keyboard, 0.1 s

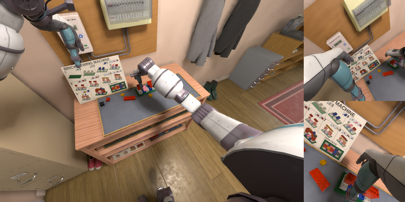R -109 606 673, -2 100 0, -44 -1 90, 85, tips 22 -14 152, 22 129 153, 9 55 93. L -324 247 457, 0 100 0, 33 0 -94, 119, tips 22 14 152, 30 -130 154, 6 -130 154. Camera 1497, 0 78 62, 100 0 0

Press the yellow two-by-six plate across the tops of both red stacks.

R> d1 r7 x6 thumb -1 6 1 index -1 -8 2
